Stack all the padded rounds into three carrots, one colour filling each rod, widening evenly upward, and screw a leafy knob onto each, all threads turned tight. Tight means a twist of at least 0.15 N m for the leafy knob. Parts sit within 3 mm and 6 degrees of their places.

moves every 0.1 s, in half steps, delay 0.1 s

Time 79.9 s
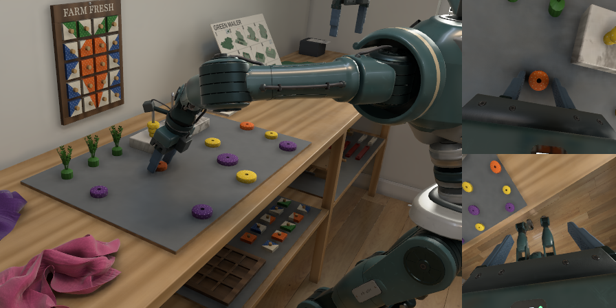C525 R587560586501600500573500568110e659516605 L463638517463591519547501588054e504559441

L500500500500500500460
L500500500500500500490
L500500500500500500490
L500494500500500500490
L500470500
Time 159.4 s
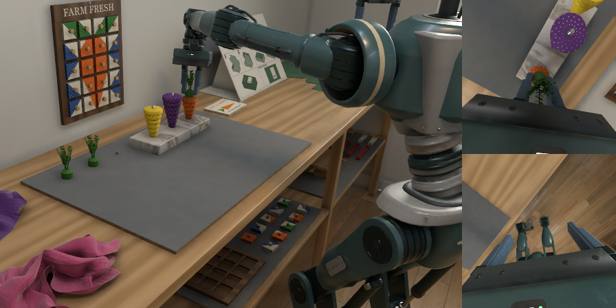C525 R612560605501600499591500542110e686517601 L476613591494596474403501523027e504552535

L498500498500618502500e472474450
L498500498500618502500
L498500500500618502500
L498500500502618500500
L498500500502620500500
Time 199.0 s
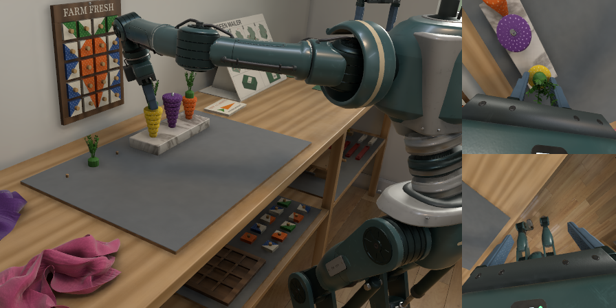C525 R612560605501600499591500542110e686517601 L455610551524596512544500410039e489554486

L500500498500390500500
L500500498500390498500e510500449
L500500500502390498500
L502500500500390500500
L502500500500392500500
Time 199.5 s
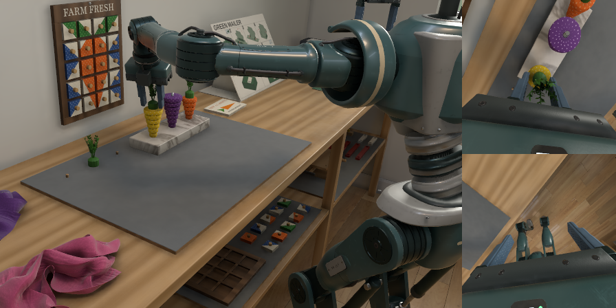C525 R612560605501600499591500542110e686517601 L455610551502596526600501490039e491555472

L500500502500390498500
L500500500500390498500
L500500500500390500500
L500500500500390500500e494488534
L500502500502390498500
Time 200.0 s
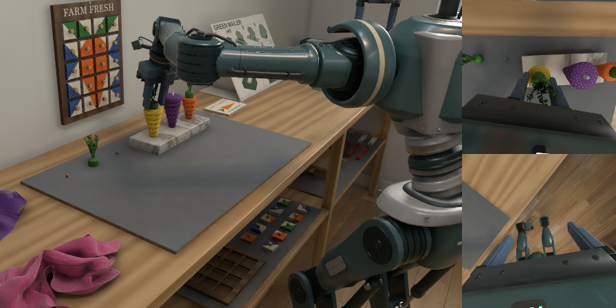C525 R612560605501600499591500542110e686517601 L455610551478596516561501579039e491556472

L500500502502390500500
L502502500500390500500
L500500500500390500500e496486556
L500500500500390498500
L500498502500390498500
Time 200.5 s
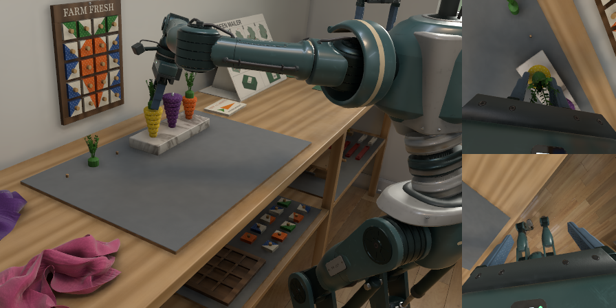C525 R612560605501600500591500542110e686517601 L455610551475596490465500594039e489553484

L500500502500396500461
L500500500500432500500
L500500500500474500500
L500500500
L500500500500506500500
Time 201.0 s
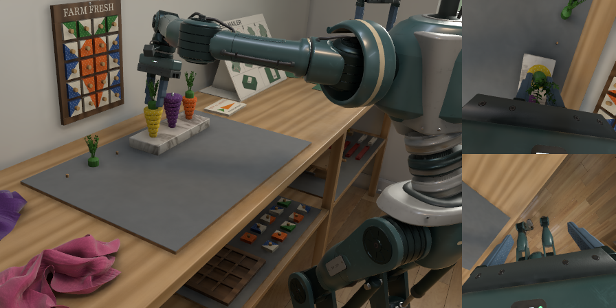C525 R612560605501600500591500542110e686517601 L455610552488596476412500547027e489552495

L500500500500542500500
L500500500500582502500
L500500500500602502500e500500446
L498500500500606500500
L498500500500608500500
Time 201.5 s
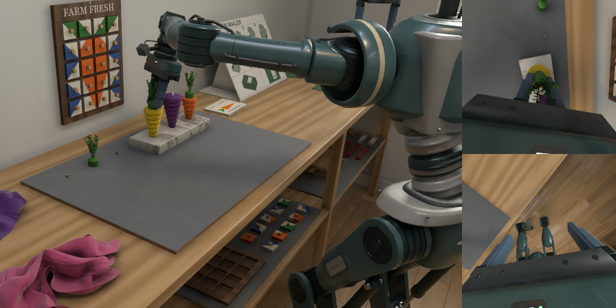C525 R612560605501600499591500542110e686517601 L455610551478596485445501584027e489552488

L498500500502608500500
L498500500502608500500
L498500500500608502500
L498500500500608502500
L498500502500608500500
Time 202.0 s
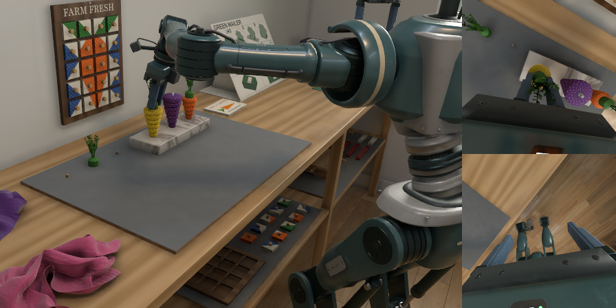C525 R612560605501600499591500542110e686517601 L455610551476596510541501591027e490555474

L498500502500608500500
L498500502502606502500
L498500502502608500500e500494506
L498500502500608500500
L498500504500608500500
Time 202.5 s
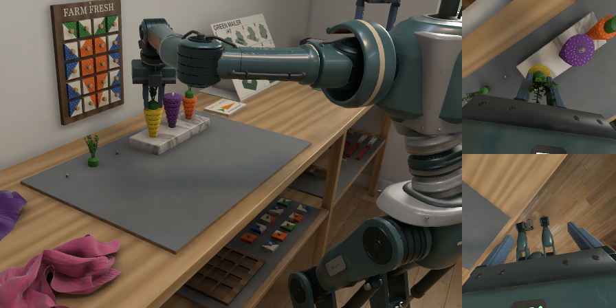C525 R612560605501600500591500542110e686516601 L455610551496596526599500515027e491556470

L500500504500606502500
L500500504502608502500e494490553
L500500504500608500500
L500500502500608502500
L500500502500606502500
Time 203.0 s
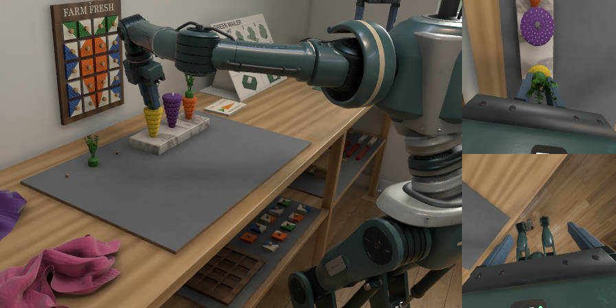C525 R612560605501600499591500542110e686517601 L455610551520596518566500425026e489554482

L498500502500572500500
hold
hold
hold
L500500502502502502525
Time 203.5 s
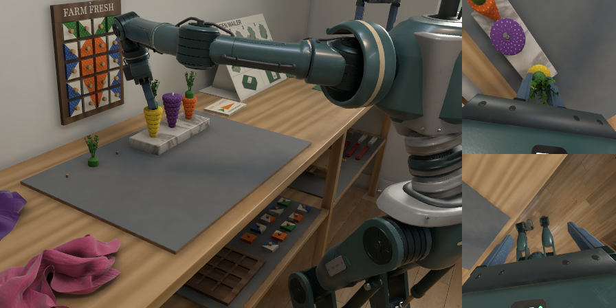C525 R612560605501600500591500542110e686517601 L455610551527596506522500402027e489554491

hold
hold
hold
hold
hold
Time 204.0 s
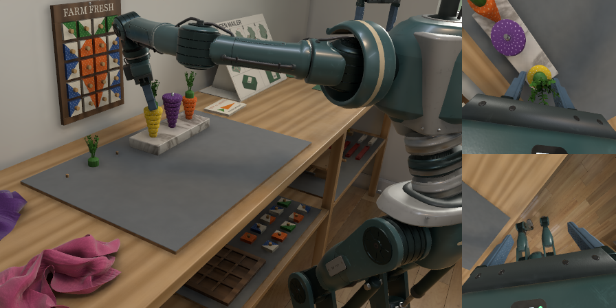C525 R612560605501600499591500542110e686517601 L455610552526596506521501402052e489554491

L500498498
L487488493500494500500
L471476484500486500500
L458482469500462498500
L451498455500434498500
L450512445500420498500
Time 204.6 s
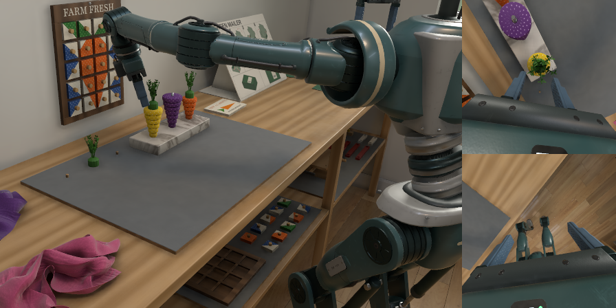C525 R612560605501600499591500542110e686517601 L448607547525596511541500409052e489553490

L452516443500418500500
L452518445500418500500
L452520445500416500500
L452522445500418500500
L454520445502418500500
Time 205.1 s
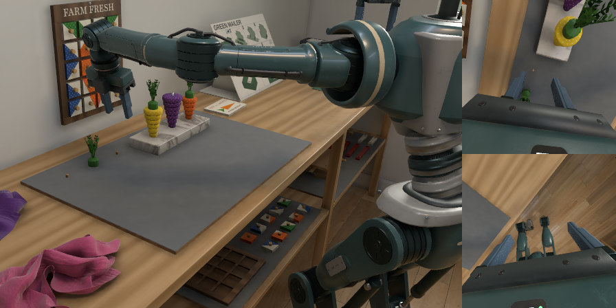C525 R612560605501600499591500542110e686517601 L435611532510596525593500463052e490556475

L454520445502418500500
L454522445500420500500
L463520455500440498500
L474514468500462500500
L485508483500482500500
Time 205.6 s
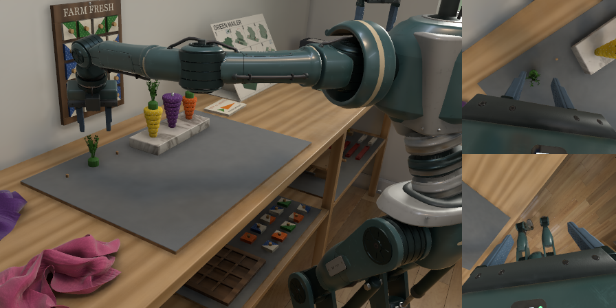C525 R612560605501600499591500542110e686517601 L424617518493596527596500528052e492558465

hold
hold
hold
L502530500
L502562500498502500494
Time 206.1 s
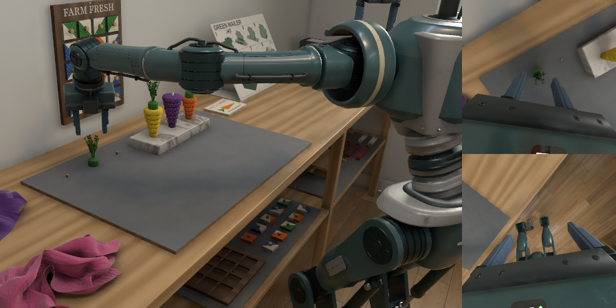C525 R612560605501600499591500542110e686517601 L423618517491596527595500532052e492558465

L500584498
L500588500498500500493e492508525
L500568498e492504523
L500538500500500500460
L500516500500500500460
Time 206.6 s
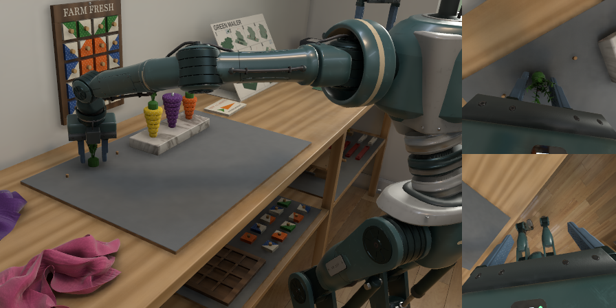C525 R612560605501600499591500542110e686516601 L423637516491596525595500532037e491560470

L500504500500500500467
hold
L500496500
L500472500
L500440500500496500500
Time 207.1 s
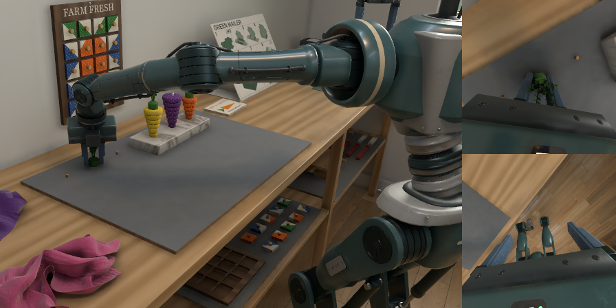C525 R612560605501600499591500542110e686517601 L423638516491596525595500532026e491561470

L502408502500480500500
L504390506500460500500
L509388515500438500500
L518394527500422500500
L527402542500414500500
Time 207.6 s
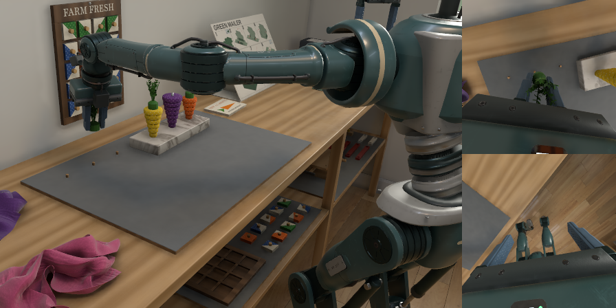C525 R612560605501600499591500542110e686516601 L424612519483596521578500563026e493558462

L536410554500410498500
L545424567500410498500
L550436577500410498500e485470567
L556450584500410500500e486464579
L560460590500410500500
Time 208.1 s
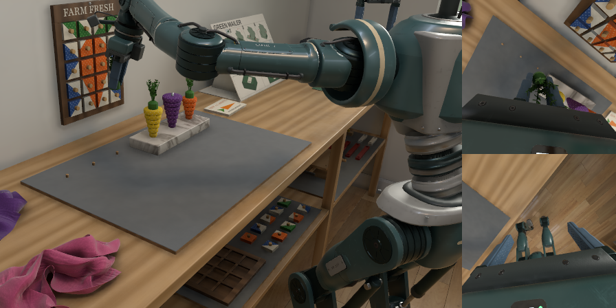C525 R612560605501600500591500542110e686516601 L435590535473596501507501600026e491553471

L563478592500410498500
L563492596502408498500
L563506596502408500500
L565518596500408500500
L560540588500408500500
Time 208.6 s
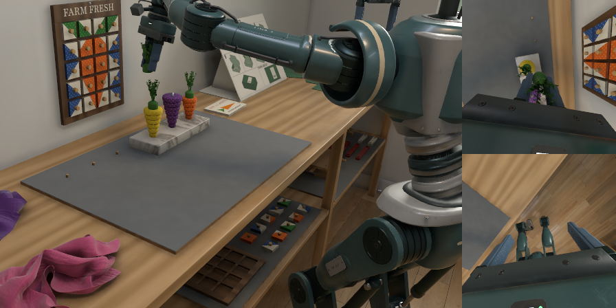C525 R612560605501600500591500542110e686517601 L452587561481596481430500571026e490546500

L554558578502410500500
L536562554502432500500
L518554527502458500500
L505532508502478500500
L500510502
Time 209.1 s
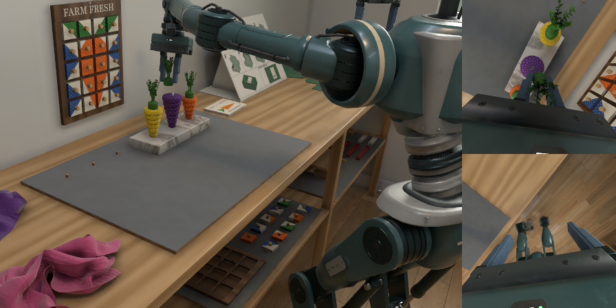C525 R612560605501600500591500542110e686517601 L462601576495596473402500518026e496551522

hold
hold
L513504483
L524508468e479496451
L518510475
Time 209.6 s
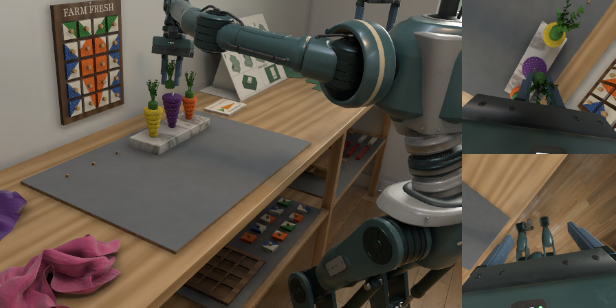C525 R612560605501600499591500542110e686517601 L464602574495596474401500517026e495552520

L509514489
L502518500498500500500
L500518500498508500500
L500514500500550500500
L500508500500594500500
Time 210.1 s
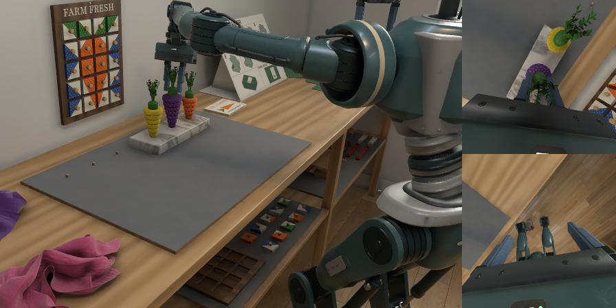C525 R612560605501600499591500542110e686517601 L466605571494596473403500523026e493552515

L500504500502614500500
L500504500502620500500
L500504500502620500500
L500504500502618500500e489498435
L500504500502620500500
